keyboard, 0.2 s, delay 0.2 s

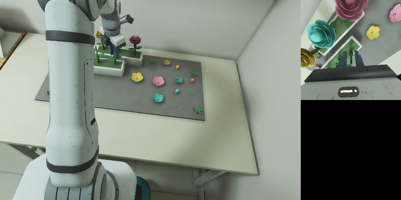R -112 613 630, 0 100 0, 69 0 -72, 23. Base. Camera 738, 7 84 54, 100 -8 0

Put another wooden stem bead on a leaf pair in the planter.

> r25
